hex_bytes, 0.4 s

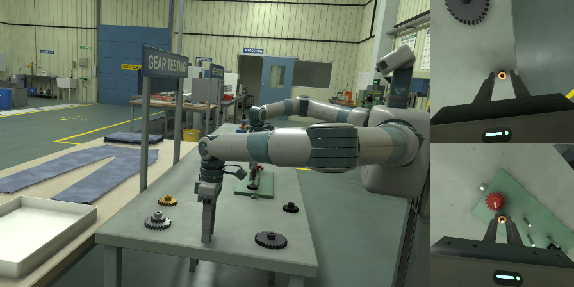R 213 422 1590, 0 100 0, 34 0 -94, 21. L 10 451 912, 0 100 0, -18 0 -98, 44. Base. Camera 471, 1 20 98, 100 -7 0

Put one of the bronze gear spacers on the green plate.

7FA7FF896800800800FFB802808808800800800A81800800800
